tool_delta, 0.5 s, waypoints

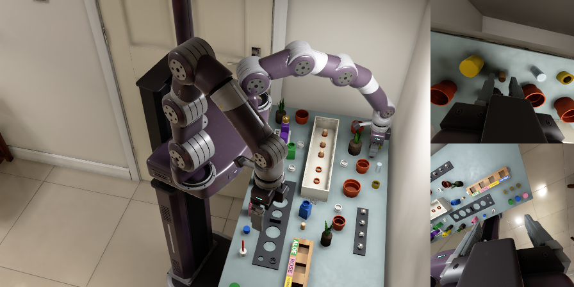R 87 981 724, 0 100 0, -51 0 -86, 94. L 569 1368 1297, 0 100 0, -27 0 -96, 34. Base. Camera 2210, -3 71 71, 100 5 0

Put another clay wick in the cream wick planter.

R500500500 L500500514500500500500 B500500500
